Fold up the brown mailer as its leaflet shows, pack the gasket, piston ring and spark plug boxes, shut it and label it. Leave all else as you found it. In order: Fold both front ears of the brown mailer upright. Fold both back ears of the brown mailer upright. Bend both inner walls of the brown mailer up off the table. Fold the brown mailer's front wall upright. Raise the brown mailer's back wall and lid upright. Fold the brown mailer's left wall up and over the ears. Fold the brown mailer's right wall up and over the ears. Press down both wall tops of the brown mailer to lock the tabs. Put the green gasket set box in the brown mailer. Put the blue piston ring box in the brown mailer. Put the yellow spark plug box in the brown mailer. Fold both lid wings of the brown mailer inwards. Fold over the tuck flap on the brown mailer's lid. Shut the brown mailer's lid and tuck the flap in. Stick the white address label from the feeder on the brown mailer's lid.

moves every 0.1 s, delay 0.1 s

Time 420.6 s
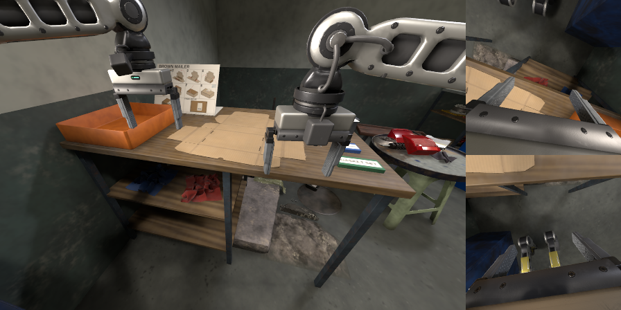C533 R532552313500600500600500496110e597509283 L450540342500600500400500504110e409497284 E503533

hold
R500497500 L500497500
R500491500e500491500 L500491500e500491500
R500483500e500482500 L500483500e500482500
R500477500e500478500 L500477500e500478500
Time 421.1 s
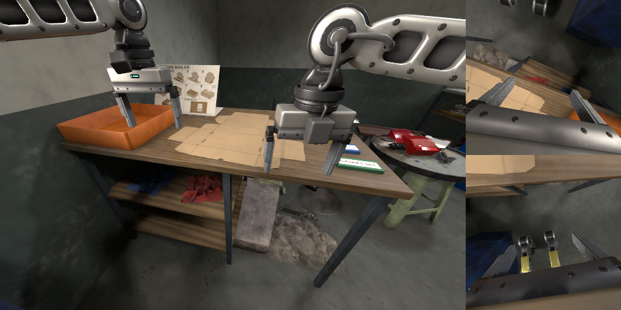C533 R532552313500600500600500496110e597510283 L450539342500600500400500504110e409498284 E503533

R500474500e499477500 L500474500e501478500
R500477500e500478500 L500477500e501479500
R500479500e500480500 L500479500e500479500
R500481500e500480500 L500481500e500479500
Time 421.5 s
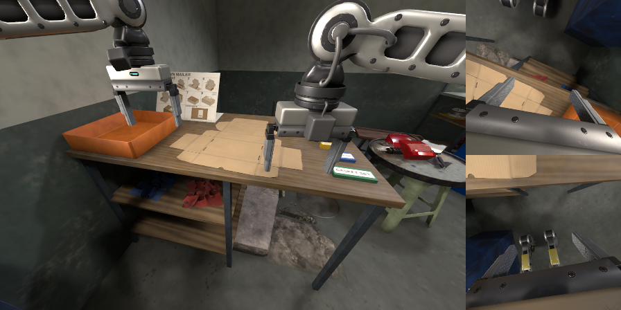C533 R532550313500600500600500496110e597509283 L450538342500600500400500504110e409498284 E503533

R500486500e501482500 L500485500e499481500
R500493500e501489500 L500493500e498489500
R500499500
hold
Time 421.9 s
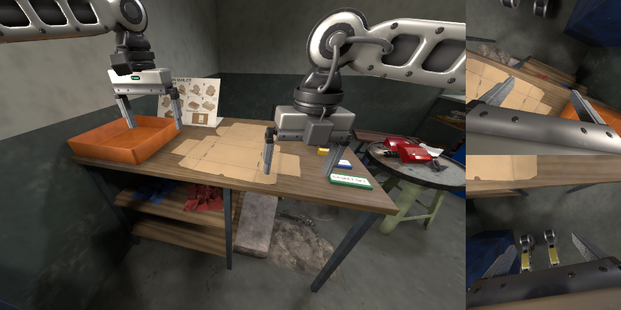C533 R532552313500600500600500496110e597509283 L450540342500600500400500504110e409497284 E503533

hold
hold
hold
L501500501
L501502502502502500500
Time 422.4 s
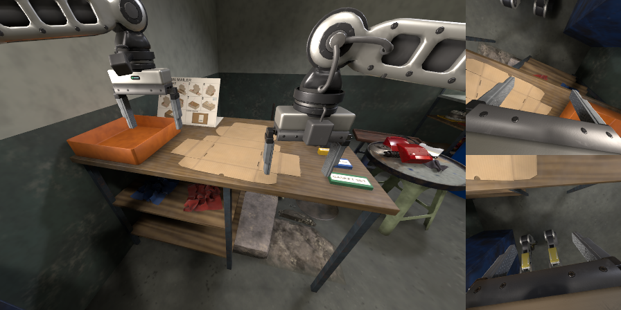C533 R532552313500600500600500496110e597509283 L450540342500600500400500504110e409497284 E503533

L502504505504504500500
L503506509506505500500
L504508512507507500500
L505509515509509501500
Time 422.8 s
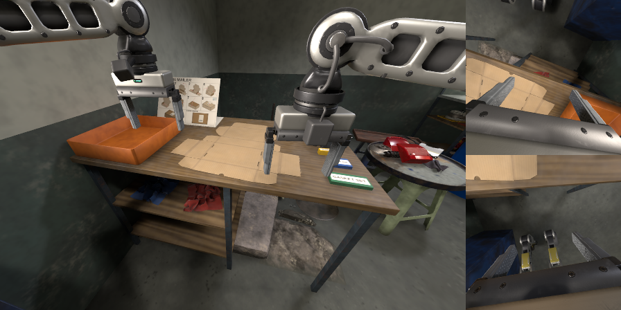C533 R532552313500600500600500496110e597509283 L451541344500600506400500509110e408498285 E503533

L507509517512511501500
L510509519515514501500
L513508521516517501500e494510502
L518506522518520501500e494512503
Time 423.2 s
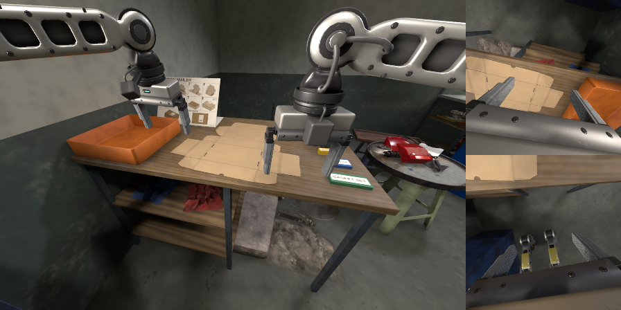C533 R532552313500600500600500496110e597509283 L454546352501597523404495526110e407500285 E503533

L522504522520522501500e493512502
L526500520522524501500e492512501
L531496518525527501500
L536491514527530502500
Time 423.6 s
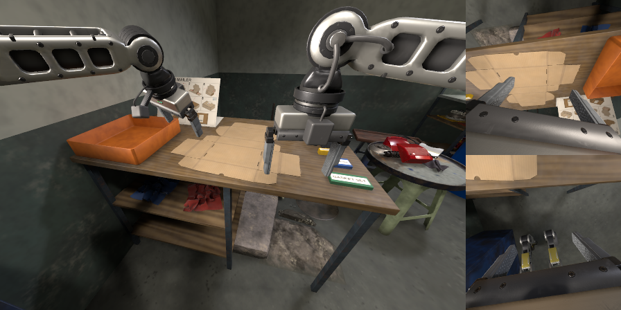C533 R532552313500600500600500496110e597509283 L464547362511586549418481553110e404505286 E503533

L540483508530532503500
L540474503533532504500
L536465499537531505500e489513497
L529456497540529507500e488512496
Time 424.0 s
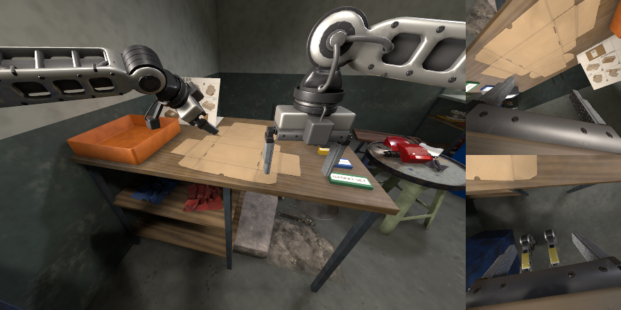C533 R532552313500600500600500496110e597509283 L480540366537560572450448569110e401509286 E503533

L520450495542526510500
L513447492544522512500
L508448486545520515500
L506452480546518517500
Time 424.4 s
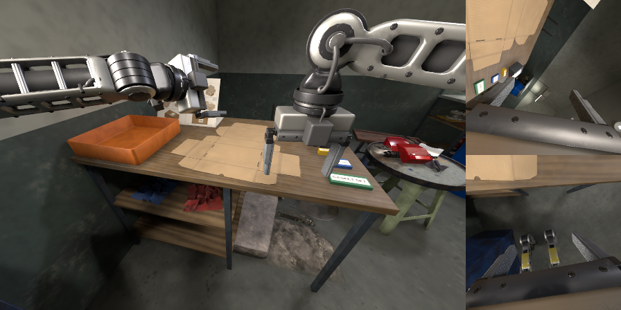C533 R532553313500600500600500496110e597509283 L490519364561519577485407534110e395514283 E503533

L505458473546517519500
L505469468546516522500
L504479464547515523500
L503491462546515525500
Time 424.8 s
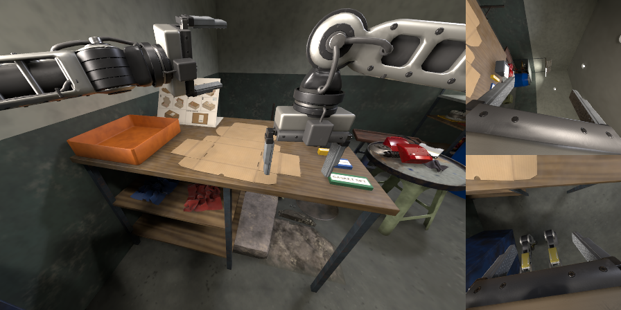C533 R532552313500600500600500496110e597509283 L493501352580491560516408465110e390515278 E503533

L501502462544514527500e490503488
L498512464543513528500e490506489
L495523470541512530500e491506490
L492530473540513531500
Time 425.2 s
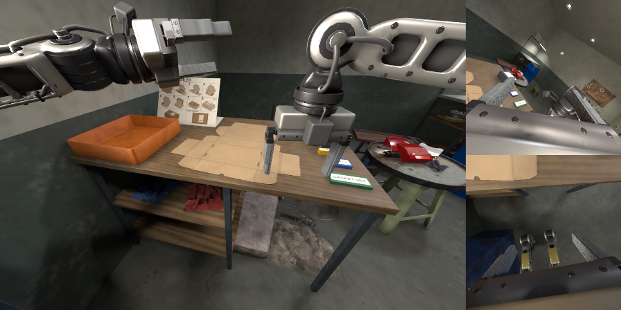C533 R532552313500600500600500496110e597509283 L493501335594495535531463412110e386516273 E503533

L490538475539515533500
L490544476537518535500
L493548475533521536500
L494548474528525535500e506497508
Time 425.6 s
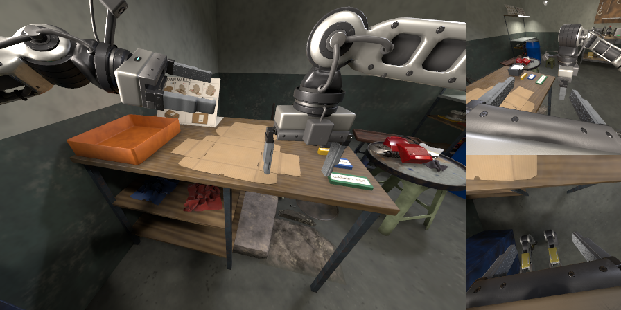C533 R532552313500600500600500496110e597509283 L490517324594528519509532406110e383517269 E503533

L493545474523527533500e509497512
L490540476520527530500e510495512
L488534478517527527500e511494512
L485530482514526526500e511494512
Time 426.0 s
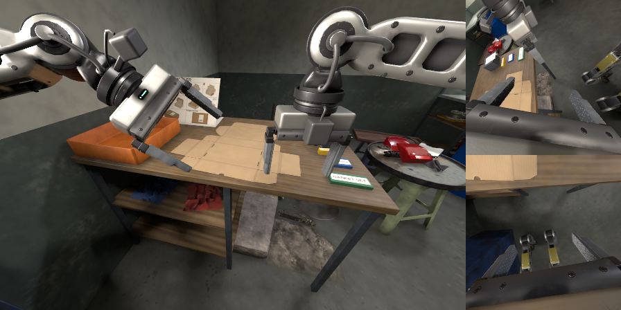C533 R532552313500600500600500496110e597509283 L486537313574568503452555432110e386515273 E503533

L482525487512524524500e511495512
L481519491511522522500e510495510
L481516493509520520500e510496509
L483512496507518517500e509497508
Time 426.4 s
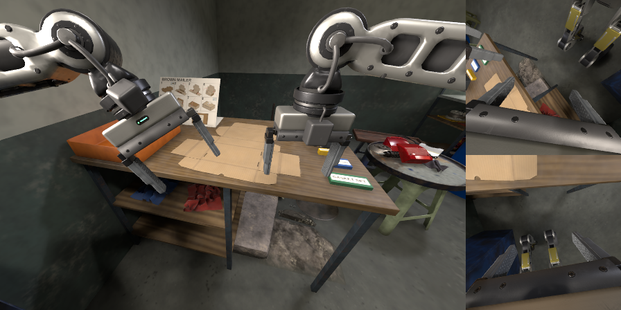C533 R532552313500600500600500496110e597509283 L479548306544590497415540467110e391514278 E503533

L484508498506516515500e508497507
L486506498505513513500e507497506
L488504499504511511500e506498505
L490503500503509509500e505498504
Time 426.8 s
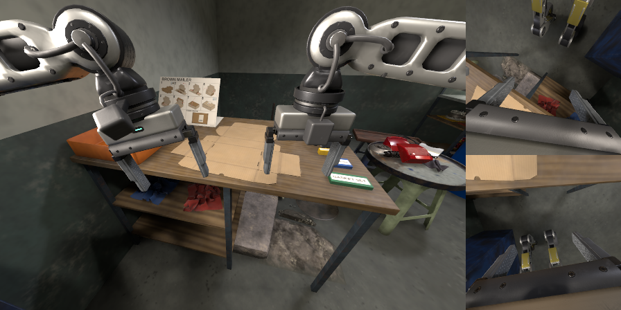C533 R532552313500600500600500496110e597509283 L471552305521598498402520493110e394512281 E503533

L493501500502506507500e503499503
L496500500501503504500
L498500500
hold
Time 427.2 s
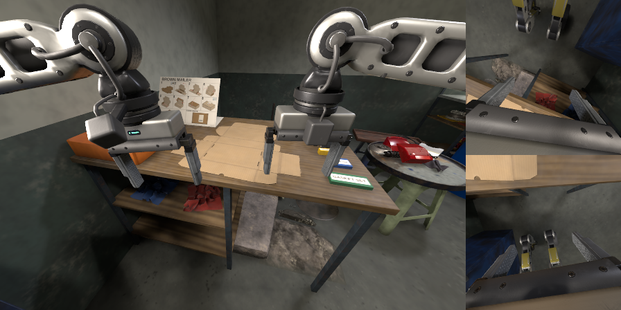C533 R532552313500600500600500496110e597509283 L468553305510599500401510504110e395512282 E503533

L500500500500500500500
hold
hold
B503500505
B511500518
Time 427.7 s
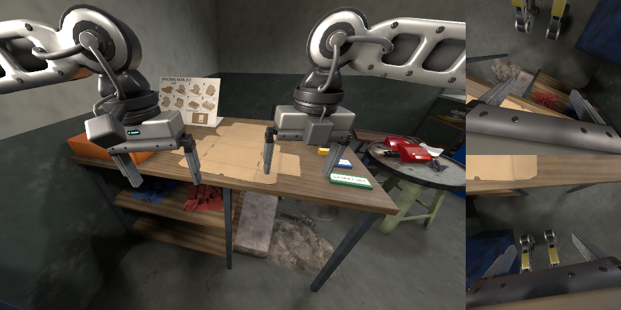C533 R532552313500600500600500496110e597509283 L468553305510600500401510504110e395512283 E503533

B522501536
L499501501 B531501550
B536502558
R499500501 L499500500 B535502558
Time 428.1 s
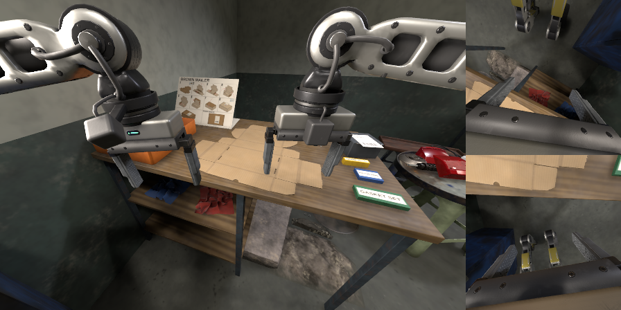C533 R532552313500600500600500496110e598509279 L468553305510600500401510504110e397512283 E503533

B530502550
B522501536
R501500498 L501500499 B511500518
B508500504
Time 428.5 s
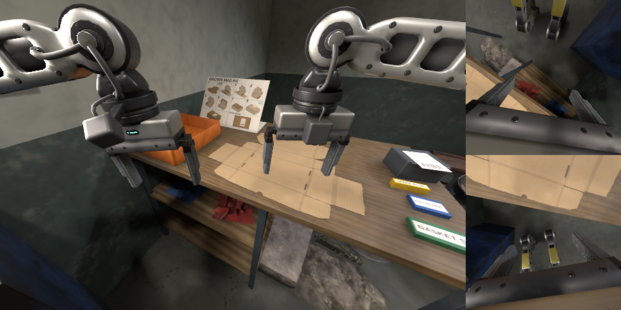C533 R532552313500600500600500496110e597509282 L468553305510600499401510504110e396512282 E503533

R501499498 L501499499 B518500499
B534500499
B544500499
B543500499
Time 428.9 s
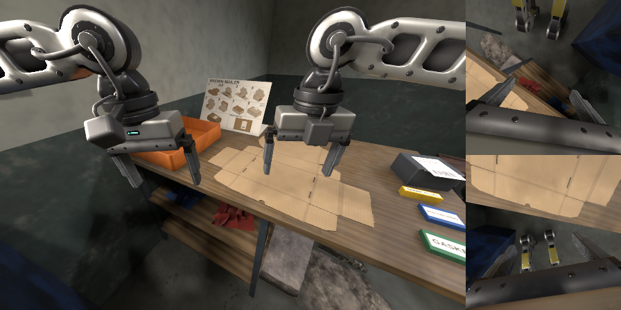C533 R532552313500600500600500496110e597509281 L468553305510600500401510504110e395512280 E503533

B532500500
B516500500
B505500494
B504500481
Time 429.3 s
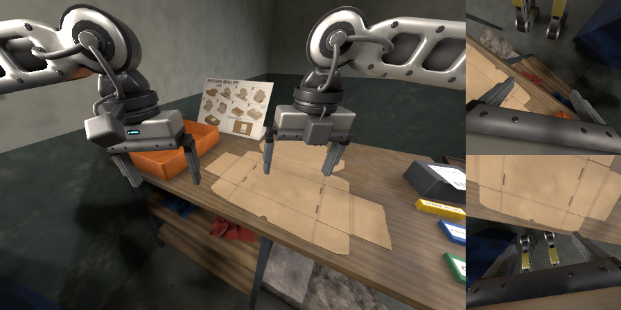C533 R532552313500600500600500496110e597509283 L468553305510600499401510504110e395512282 E503533

R501500500 L501500500 B509499465
B515499451
L502501501500501500500 B519499441
R501500500 B521499434
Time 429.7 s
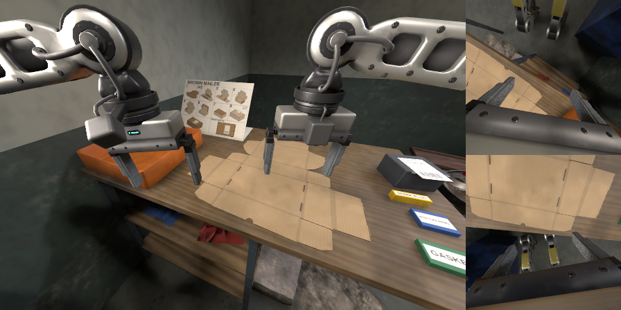C533 R532552313500600500600500496110e595509285 L468553305510600500401510504110e394512279 E503533

B522499432
B521499434
B519499440
B516499450
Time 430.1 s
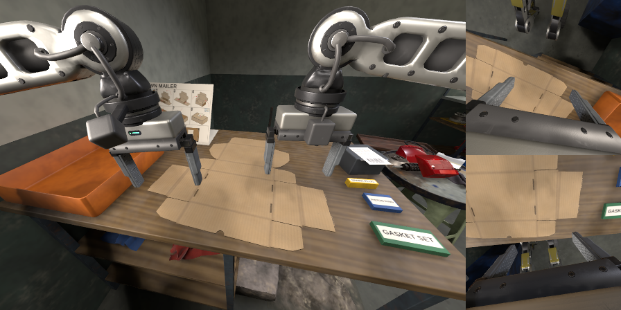C533 R532552313500600500600500496110e596509284 L468553305510600500401510505110e394512279 E503533

B512499462
L499499499 B507500477
L499499499
R498499500
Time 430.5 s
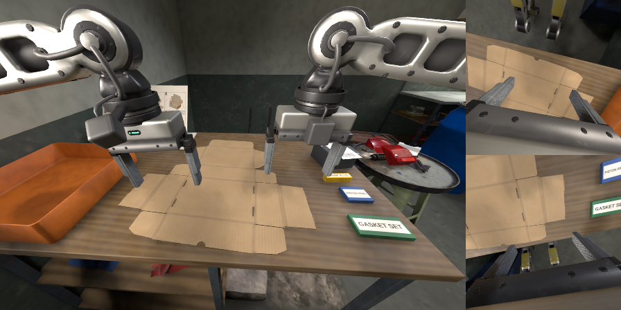C533 R532552313500600500600500496110e597509283 L468553305510600499401510505110e395512282 E503533

hold
R500500500
hold
hold
hold
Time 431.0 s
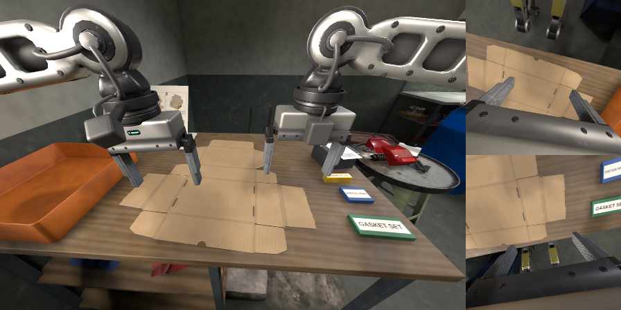C533 R532552313500600500600500496110e597509283 L468553305510600500401510505110e395512282 E503533

E492509
E478525
E466538
E469535
hold
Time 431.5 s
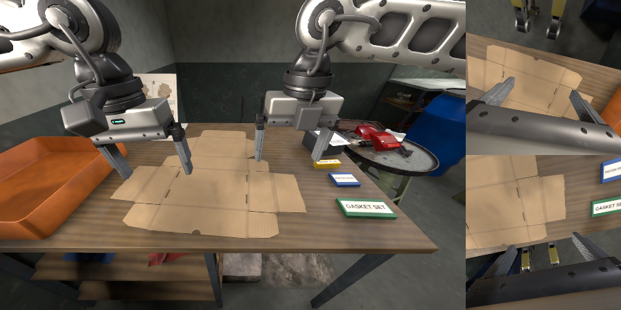C538 R526550315500600500600500503110e593507291 L462551303510600500401510498110e392510275 E499538

hold
hold
hold
hold
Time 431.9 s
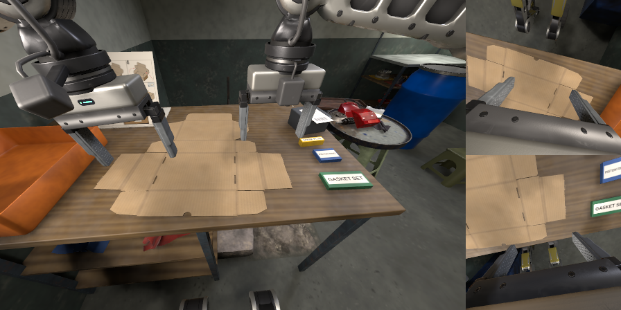C542 R520548318500600500600500510110e588505298 L457549301510600501401510491110e389508269 E495542

hold
R500503499500500500473 L497502501500500500482
R498521493500502502500 L481513504500501500500
R495539487500504505460 L464525508500503500466
R494543486500505506473 L457530510500503500500
R496540487500505505482 L457529511500503500482
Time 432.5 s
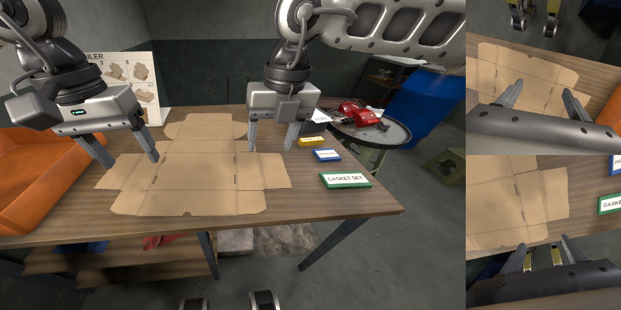C542 R519558315497600500600503507068e591510298 L449555303510599501401510493074e384513264 E495542

R497538490499503504500e508516500 L459528510500503501500
R498536493 L463528509500503501494
R499534496500501501500 L471528507
R500532498 L479529505500501500500e495508490
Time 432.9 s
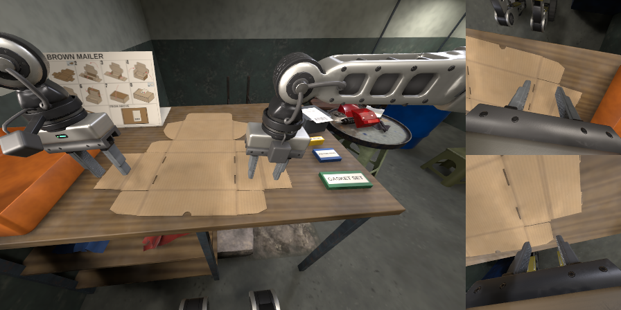C542 R517575310491600500600509502050e594517299 L431568307510600500401510498050e377522255 E495542

R500530499 L487531503
R500526500 L494531502
R500516500 L498531500
L500528500
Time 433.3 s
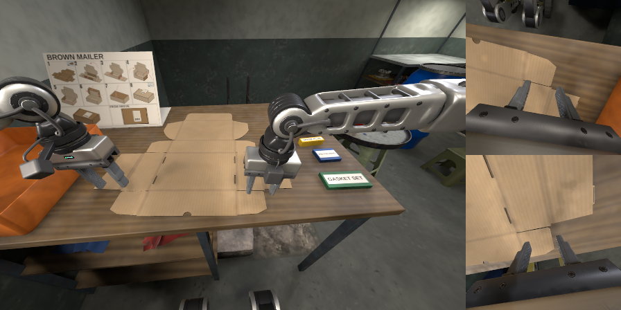C542 R517588309490600500600510501050e594524300 L425582308510599500401510499050e375527252 E495542

L500517500
L500505500
hold
hold
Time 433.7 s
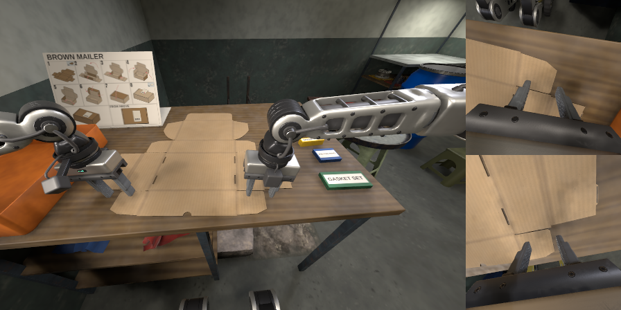C542 R517589309490600500600510501050e593525300 L425589308510600500401510499050e375529252 E495542

R500504501 L500504500
R500509501 L500509500
R500511500 L500511500
R499509500 L501509500
